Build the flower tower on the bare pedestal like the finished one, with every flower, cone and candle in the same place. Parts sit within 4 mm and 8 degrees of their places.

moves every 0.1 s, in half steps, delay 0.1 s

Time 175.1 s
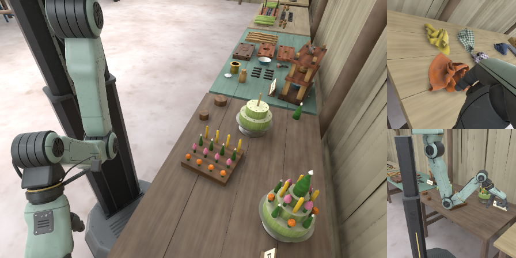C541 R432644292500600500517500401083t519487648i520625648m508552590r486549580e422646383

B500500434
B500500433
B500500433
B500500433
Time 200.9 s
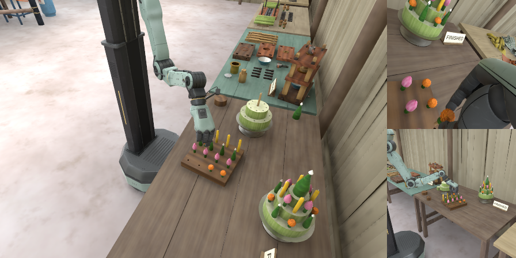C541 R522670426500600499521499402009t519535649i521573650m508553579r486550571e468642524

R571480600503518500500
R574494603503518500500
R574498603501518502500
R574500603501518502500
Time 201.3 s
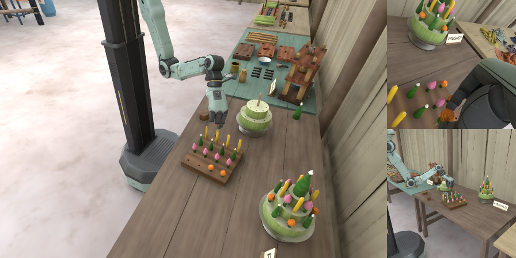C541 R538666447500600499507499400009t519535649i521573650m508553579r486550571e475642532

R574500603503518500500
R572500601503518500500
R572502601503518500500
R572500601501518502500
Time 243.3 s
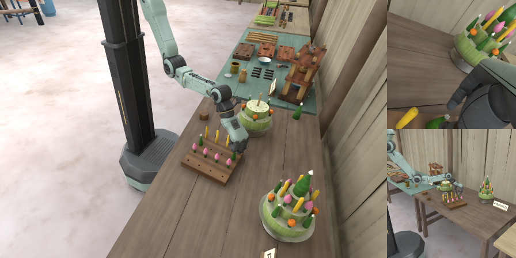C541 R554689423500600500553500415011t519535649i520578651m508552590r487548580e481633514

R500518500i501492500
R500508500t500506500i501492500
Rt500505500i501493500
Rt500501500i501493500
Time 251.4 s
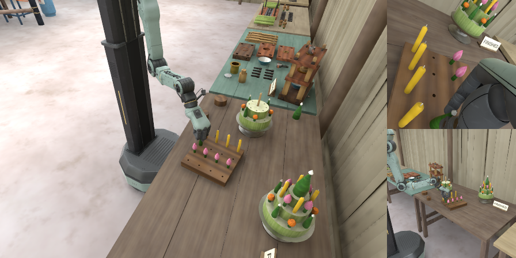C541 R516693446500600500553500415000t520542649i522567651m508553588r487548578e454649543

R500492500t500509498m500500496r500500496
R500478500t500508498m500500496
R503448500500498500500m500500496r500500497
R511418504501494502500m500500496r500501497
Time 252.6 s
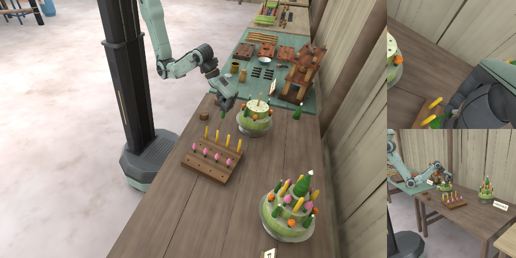C541 R548652456499600499589500455000t520543649i522567651m508554578r487550569e475639522

R624498542502438499500
R623500540502440499500
R610504538500444497500
R599508534500450497500
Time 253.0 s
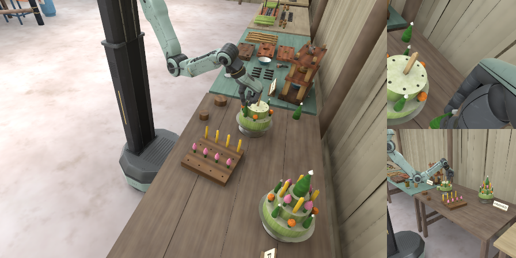C541 R571652464498600500600502494000t520543649i522567651m508554578r487550569e487631516

R588518530500456497500
R573532525500464497500
R561542522500470497500
R551542517500474497500
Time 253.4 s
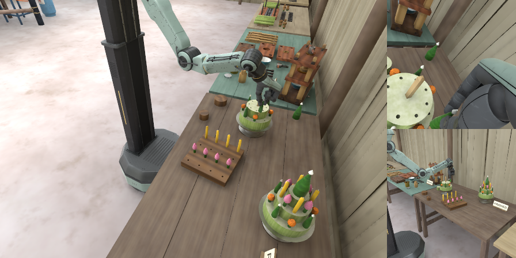C541 R591656470499600500596501528000t520543649i522567651m508554578r487550569e500620511

R536534512500482497500
R521524506500490497500
R508512504
hold
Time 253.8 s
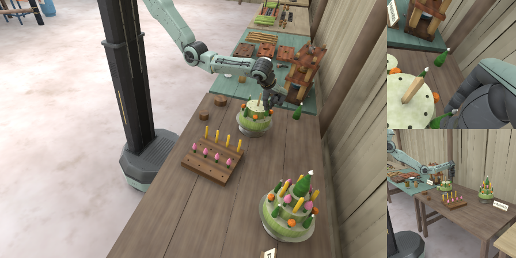C541 R599664472500600500591500541000t520543649i522567651m508554578r487550569e507613509

hold
hold
R500502500502500499500
R498504501502500496500
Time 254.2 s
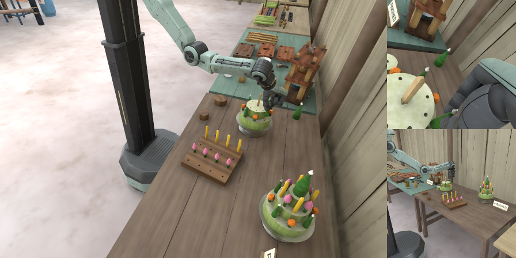C541 R599664473500600500591500541000t520543649i522567651m508554578r487550569e507613509

R497504500503500495500
R497504500503500495500
R499508498
R500514500
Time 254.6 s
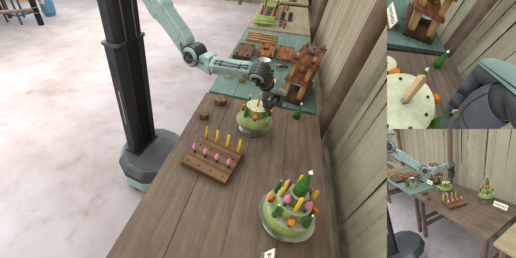C541 R599665473504600502591496541000t520543649i522567651m508554578r487550569e505615509

R500516500
R500518500
R498518501
R498518501t501506499i501493498r500501500
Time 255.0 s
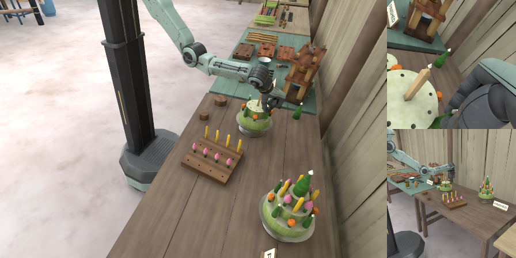C541 R599669473504600502591496541000t520543649i522567651m508554578r487550569e505615509

R500516500t500502500i500498500r500501500
R500512500t500499500i500501500r500499500
R500506500r500499500
Rt500499499i500501499
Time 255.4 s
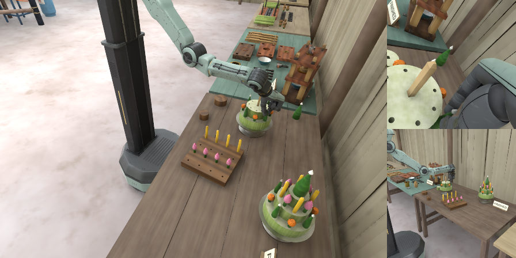C541 R599672473504600502591495541000t519542649i522568651m508554578r487550569e505615509

Rt500499500
Rt500497500i499503500
Rt500493500i499509500m500500502r500499503
Rt500492500i499509500r500499506
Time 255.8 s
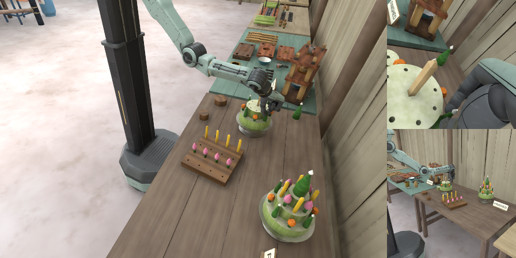C541 R599672473504600502591496541003t519539649i521570651m508554578r487550569e505615509

Rt500496500m500497506r500499507
Ri500502500m500499505r500499506
R500498500t500502500r500500504
R500492500m500500503r500500503
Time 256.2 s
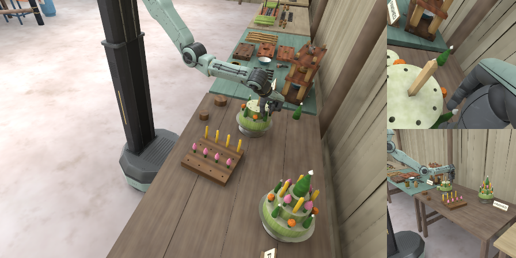C541 R599672473504600502591496541012t519534649i521578650m508552583r487548577e505615509

R500480500t500501500m500500503
R500452503502502499500
R501426507503508500500m500500503
R503412519504518502500
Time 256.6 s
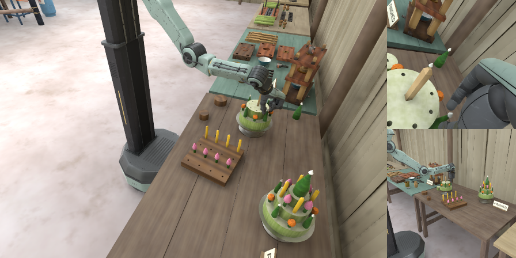C541 R599667473505600502591495541011t519535649i521578650m508552587r487548579e505616509

R505408530505526503500m499501502
R506420542507538505500
R507438552510548505500
R506464560513554502500t500497500i499503500
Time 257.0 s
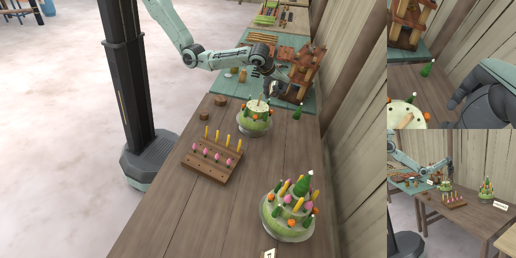C541 R600646481503600506599496516011t519535649i521578650m508553589r487548580e504621516

R508484562513558502500t500493500i499506500
R506496563513560500500t500490500i499509500
R506500563512558498500t500489500i499511500
R506502563512558498500t500489500i499511500
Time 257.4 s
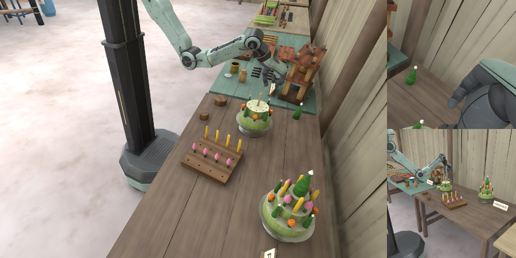C541 R602642493507599513597496477020t519529649i520583650m507553589r487548580e501627526

R506502563513558497500t500489500i499511500
R504508564512558495500t501489500i500511500
R504518564510560494500t500488500i500511500
R504542564509558492500i500508500
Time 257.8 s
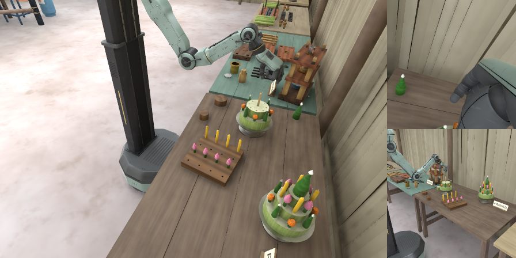C541 R604643509518597516573498432043t520514649i519599651m507553589r487548580e498634542

R505568561509554492500
R504586557508552494500
R504596554506548492500
R504604549504542492500
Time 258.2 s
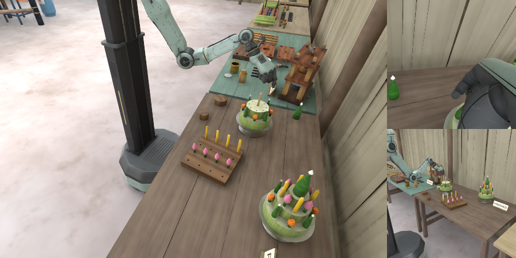C541 R605656521529595513543499410053t519507649i519605651m507553589r487548580e494638550

R503614537502534493500i500501499
R501614526503524495500
R500602513
R500580503502504499500
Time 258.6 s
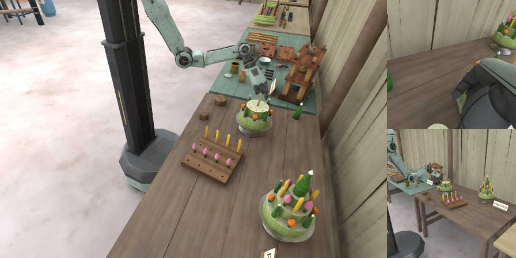C541 R606684529536593506517500401053t519507649i519606650m507553589r487548580e491640557

R498548501
R500522500
hold
R500500500
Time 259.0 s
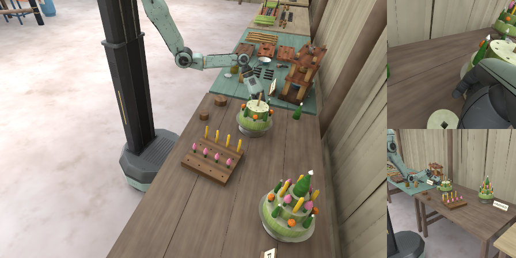C541 R606693529537593506516500401054t519507649i519606650m507553589r487548580e490640557

hold
hold
R500508500
R500520500
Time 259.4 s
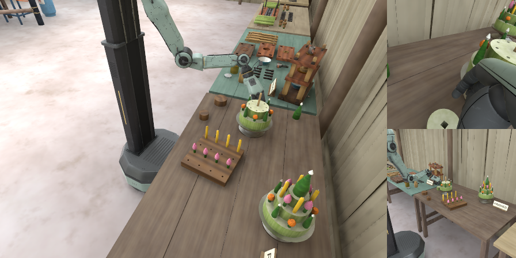C541 R606694529537593506516500401054t519507649i519606650m507553589r487548580e490640557

R499538498
R499550498t500501500i500497500
R500542500t500504500i500494500
R500524500i500494500
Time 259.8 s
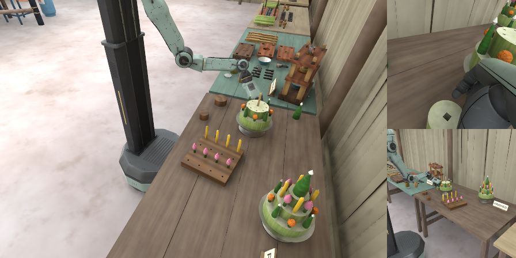C541 R606703529537593506516500401051t519508649i519603650m507553589r487548580e491639557

R498510501t500504500i500494500
Rt500504500i500494500
Rt500504500i500495500
Rt500504500i500495500
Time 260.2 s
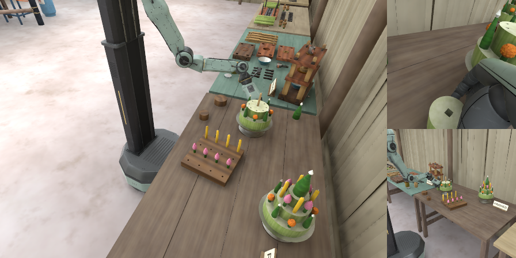C541 R606704529537593506516500401043t519512649i519597650m507553589r487548580e491639557

Rt500504500i500495500
Rt500504500i500500501
Rt501505500i501496500
Rt501510499i501489499m501500496r500500497
Rt501514498i501483497r500500496
Rt501514498m500500496
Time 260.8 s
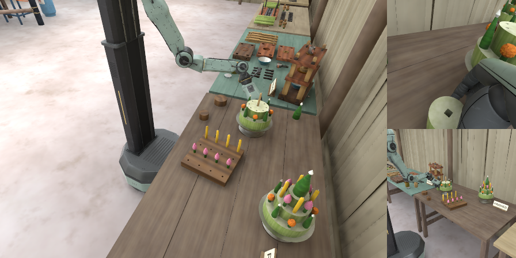C541 R606704529537593506516500401039t519516649i520594650m508553587r487548578e491639557

Rt501517498i502483498m500500496r500500497
Ri502484498m500500496r500500497
Rm500500496r500500497
R500492500m500500496r500501497
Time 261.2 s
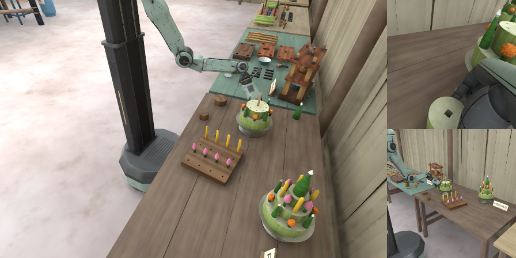C541 R606704529537593506516500401038t519515648i519593650m508553582r487548574e491639557

R500480500r500501497
R500452500m500500497r500501497
R500422500m500501497r500501497
R502398499
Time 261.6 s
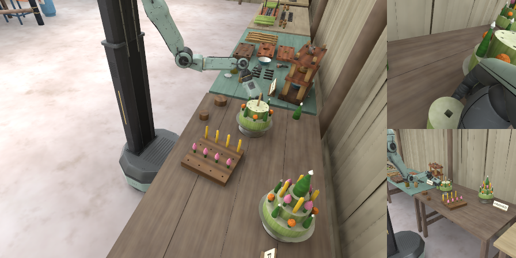C541 R606697529537593506516500401038t519515648i519593650m508553578r487550570e491640557

R502384499
R499378496m500500499r499502499
R495378488498500501500
R489382468498502501500
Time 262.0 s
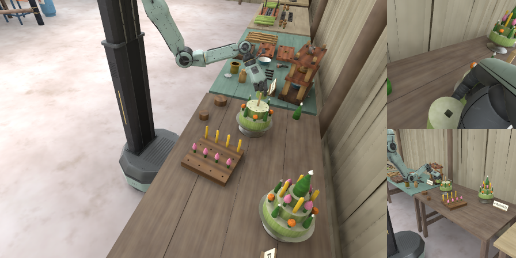C541 R606668528537593506516500401039t519515649i519593650m508554576r486552568e493639557

R482388447500506500500
R472400427500508500500
R465416412500510500500
R462438399500512500500
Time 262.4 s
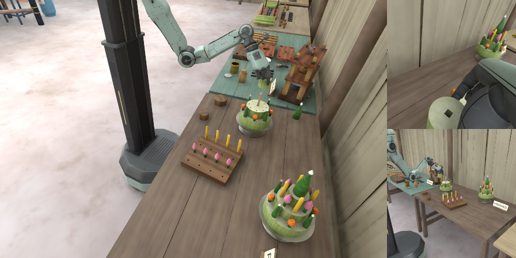C541 R599646513538593504510500401039t519515649i519593650m508554576r486552568e496636551

R461460394498512501500
R463480403498510501500
R469492419500508500500
R479498447500506500500
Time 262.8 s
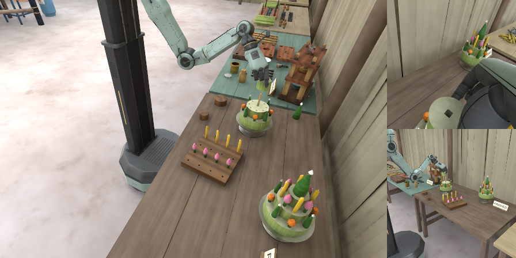C541 R591641492537593501503500400039t519515649i519593650m508554576r486552568e496636543

R489500475
R496500493
R499500498497502500500
hold
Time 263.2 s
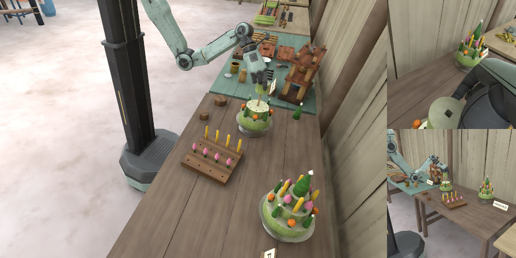C541 R590641489538593500502500400039t519515649i519593650m508554576r486552568e495636542

hold
R500502500
R502506499502500499500
R502508499
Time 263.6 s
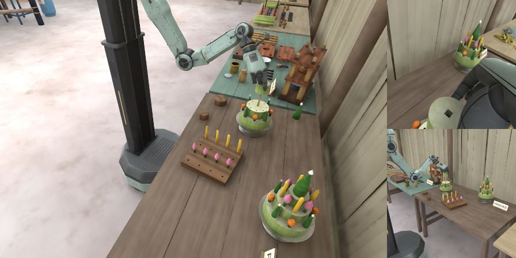C541 R590641489538593500501499400039t519515649i519593650m508554576r486552568e495636542

R499512498
R497514500t500517498i503484498
R500514500
R500516500
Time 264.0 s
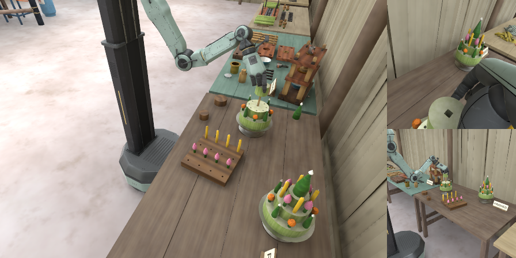C541 R590644488538593500501500400039t519516648i520593650m508554576r486552568e494637542

R500522500
R500534500
R500544500
R499548498
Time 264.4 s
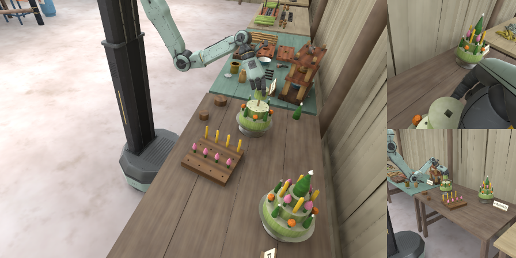C541 R590651489538593500501500400039t518516648i520593650m508554576r486552568e491638543

R500546500
R500540500
R500528500t502517499
R499518498
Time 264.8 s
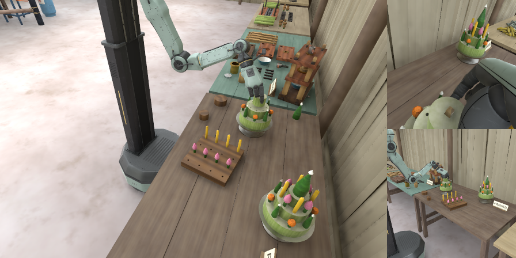C541 R590661488538593500501500400039t518516648i520593650m508554576r486552568e487640544

R500512500t502513499i501488498
R500508500t500504500i500496500
R500506500t499500500i500501500
R500504500t499499500
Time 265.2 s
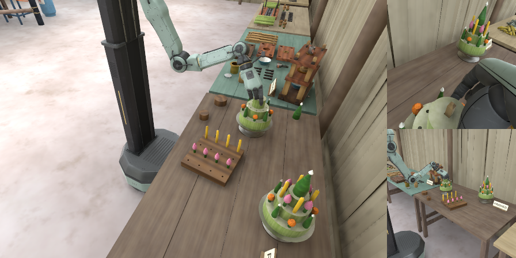C541 R590663488538592500501500400040t518515649i520593650m508554576r486552568e487640544

Ri501501500
Rt500499500
Rt500497500i500503500
Rt501493500i500508500m500499504r500498503
Rt501493500i499510500m500499507r501497507
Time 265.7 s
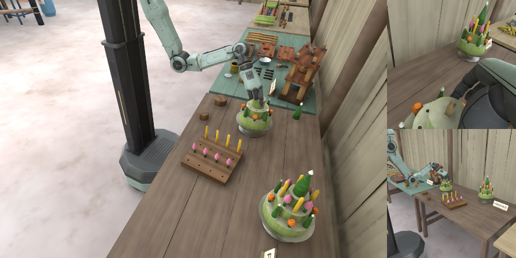C541 R590663488538592500501500400044t518512649i520597650m508554576r486552568e487641544

Rt501496500m500501508r501497508
Rt501499500m500500507r501499507
R500498500m500500506r500499505
R499488498m500499505
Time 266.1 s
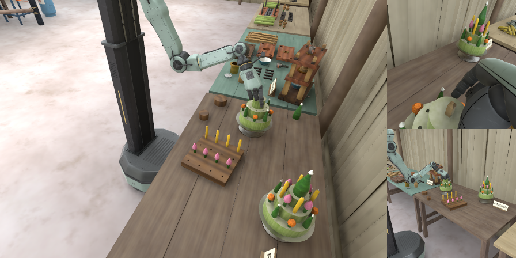C541 R590663488538592500501500400053t519507649i520605650m508553585r487549577e487640544

R497476497r500500502
R488456489500500503500
R475442477500502506500m500500501
R454452455499506511500
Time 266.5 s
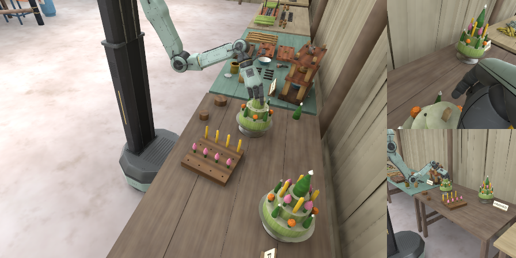C541 R588657487537593500501500400053t519507649i519605650m508553589r487548579e488640543

R435472435500508518500t500501500i500499500
R421488422501508520500t500504500i500495500
R416496416500508521500t500508500i500492500
R414500413501510523500t500510500i500490500
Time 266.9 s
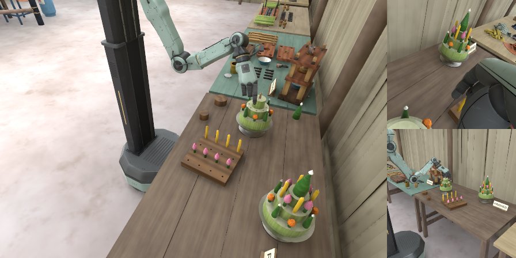C541 R574650474527596499496500400051t519508649i520604650m508553590r487549579e488639538

R414498413501510523500t500511500i500489500
R412500414501510523500t500510500i500489500
R413508416502510524500t500509500i500489500
R416526416501510523500t500509500i500495500
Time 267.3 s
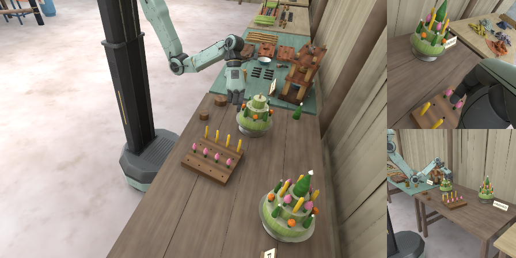C541 R553650456510599499489500401032t519520649i520591650m508553590r487549579e486637529

R420546418501508520500t500503500i500495500
R424568425501508520500t500503500
R432580432500508518500i500496499
R439584437501508517500t501507499i501492499m500500498r500500498
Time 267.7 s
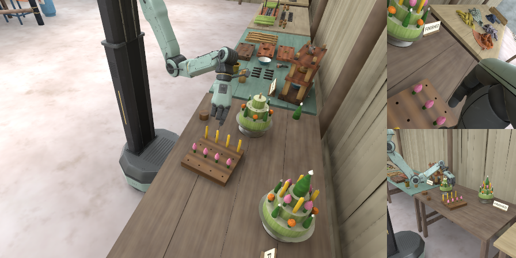C541 R532662436492600502481500402021t519528649i520583650m508553590r487549579e481637522

R446580446502506514500t500502500i500499500m499500500r500500501
R463556463499504508500t500504499i500497500m500500499r499500500
R480530483498502504500t500499500i500503500m500500501r500500501
R493512495t500499500
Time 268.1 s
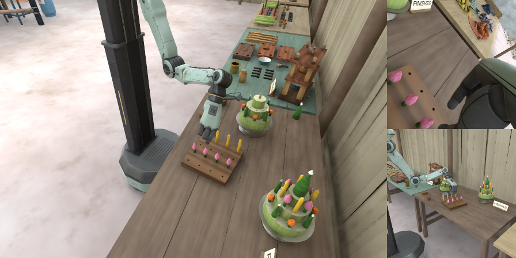C541 R521677426484599504477501403015t519532648i520579650m508552589r486549579e479636519

hold
hold
hold
hold
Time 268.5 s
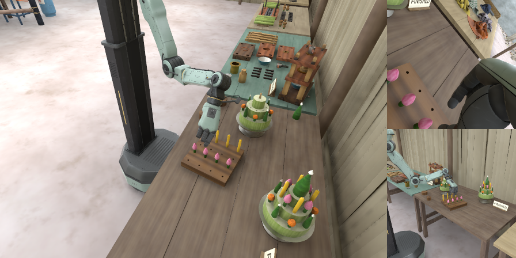C541 R521678426483598504477500403017t519531648i521582650m508553589r487549580e479636519

hold
hold
R503500500
hold
hold
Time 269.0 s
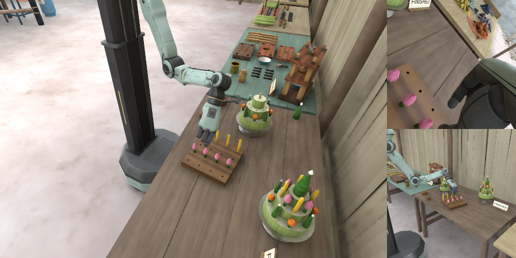C541 R521678426483599504477500403017t519531648i521582650m508553589r487549580e479636519

hold
R500506500
R500516500
R500538500
R500556500
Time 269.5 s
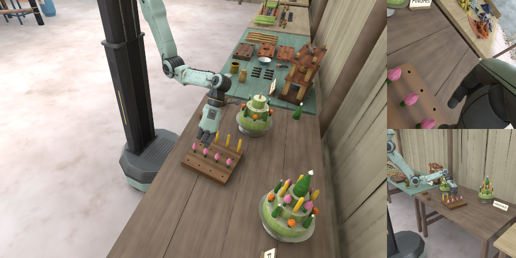C541 R521682426483598504477500403017t519531648i521582650m508553589r487549580e478637519

R500562500
R500558500t500502500
R500542500t500505500i500497500
R500522500
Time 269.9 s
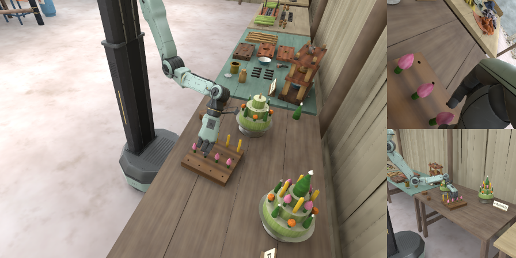C541 R521694426483598504477500403016t519532649i521582650m508553589r487549580e478637520

Rt500504500
Rt500504500i500497500
Ri500497500
Rt500503500i500497500
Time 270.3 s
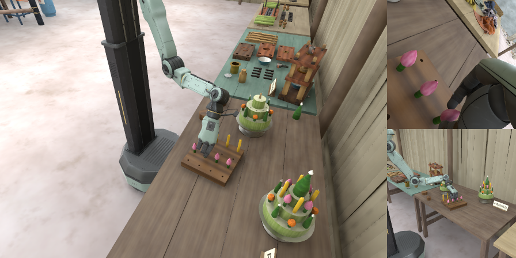C541 R521695426483599504477500403009t520537649i521578650m508552589r487549580e478637520

Rt500504500i500497500
Rt500501500i500499500
Rt500504499i500496499m500500498r500500498
R500492500m500500496r500500496
R500478500t501506499i501494499
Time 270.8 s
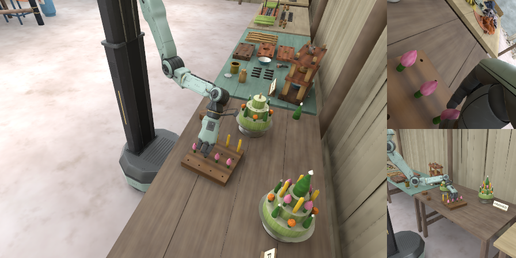C541 R521695426483599504477500403006t519539649i521576650m508553587r487549578e478637520

R500448500m500500496r500500496
R503418503m500500496r500500497
R513394512500496500500m500500496r500500497
R526382525501494502500m500500496r500501497
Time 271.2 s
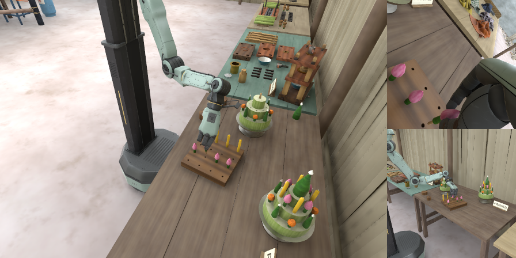C541 R522678427484599503479499402005t520540649i521575650m508553582r487549573e479637520

R545386538501490502500
R561394551501486502500
R566400560501484502500t500506498i500495498m500500499r500501499
R571404563501484502500
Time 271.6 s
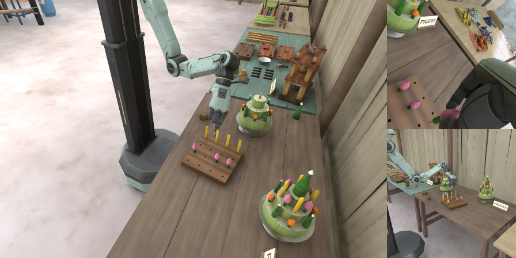C541 R533656435483599501487499401005t520540649i521575650m508553580r487550571e484634520

R574408566501484502500
R575412567501482502500
R583426574501480502500
R591444580500478500500
